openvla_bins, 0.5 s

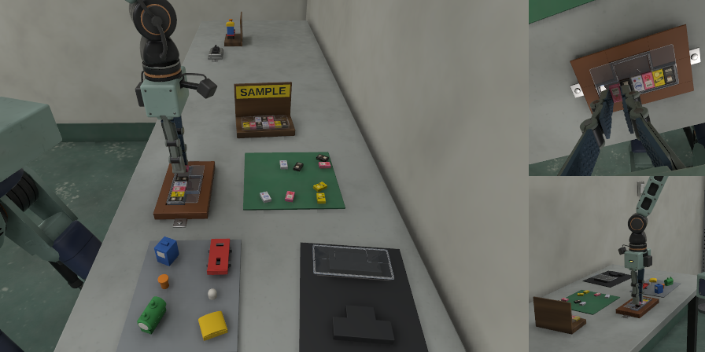R -174 -32 736, 1 80 60, 0 60 -80, 15. Camera 1272, 0 -80 -60

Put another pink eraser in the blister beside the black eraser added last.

128 132 130 128 125 126 23
